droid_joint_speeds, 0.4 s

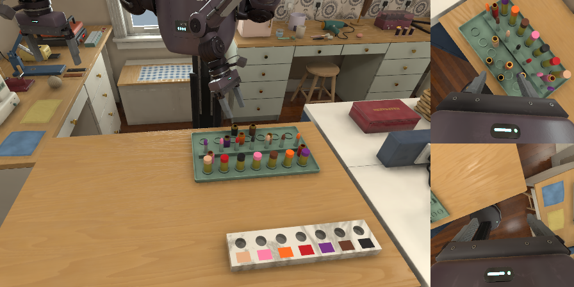R joints -16 140 24 106 -73 45 132, 445 -324 1184, 0 0 -100, 0 -100 0, 110. L joints 131 9 -128 138 -71 9 90, 326 184 1000, 19 44 -88, 91 -42 -1, 70. Torso joints 771. Base. Camera 1072 242 1500, -74 -13 -66, -18 98 1

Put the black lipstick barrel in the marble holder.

[0.01, 0.00, 0.00, 0.01, 0.00, 0.00, 0.00, 0.00, -0.24, -0.11, -0.15, -0.16, 0.05, -0.11, 0.20, 0.63, -0.001, 0.000, 0.000, 0.000]
